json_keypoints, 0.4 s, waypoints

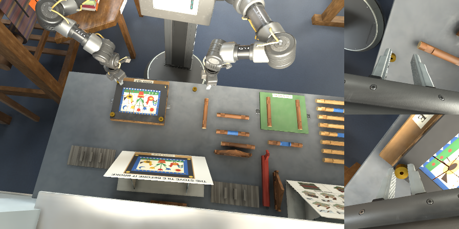R 428 -249 57, 0 0 -100, 48 88 0, 24. L 371 225 102, 0 0 -100, 97 25 0, 38. Base. Camera 976 147 1179, -35 -6 -94, -20 98 1
{"right": {"points": [427.6, -249.8, 177.2, 417.2, -268.5, 57.1, 438.1, -230.1, 57.3]}, "left": {"points": [370.6, 224.6, 222.4, 398.7, 232.2, 102.4, 342.9, 217.7, 102.3]}, "base": [0.0, 0.0, 0.000]}

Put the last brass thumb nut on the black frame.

{"right": {"points": [427.8, -249.7, 177.6, 419.9, -264.0, 57.5, 436.0, -234.6, 57.7]}, "left": {"points": [369.2, 165.4, 185.5, 397.0, 173.4, 65.5, 341.4, 158.1, 65.5]}}
